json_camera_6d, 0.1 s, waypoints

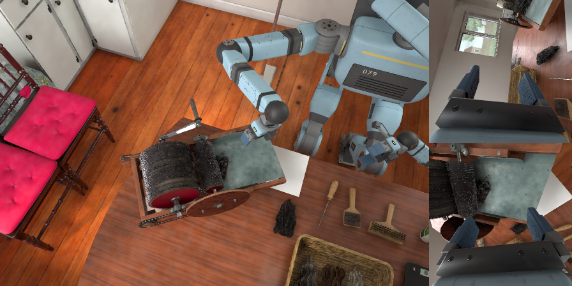R 154 -29 1221, -27 40 88, 84 -35 42, 94. L 571 51 1237, -93 34 -16, 2 46 89, 75. Camera 1420, -1 -46 -89
{"right": {"position": [0.154, -0.029, 1.221], "rotation": [-0.470, -0.848, 0.244, 0.841, -0.347, 0.416], "gripper": 0.094}, "left": {"position": [0.571, 0.051, 1.237], "rotation": [-0.374, -0.821, 0.431, 0.016, 0.459, 0.888], "gripper": 0.075}}

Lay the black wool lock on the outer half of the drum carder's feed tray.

{"right": {"position": [0.170, -0.014, 1.206], "rotation": [-0.414, -0.904, 0.107, 0.887, -0.375, 0.269], "gripper": 0.094}, "left": {"position": [0.571, 0.051, 1.237], "rotation": [-0.362, -0.827, 0.430, 0.011, 0.457, 0.889], "gripper": 0.075}}
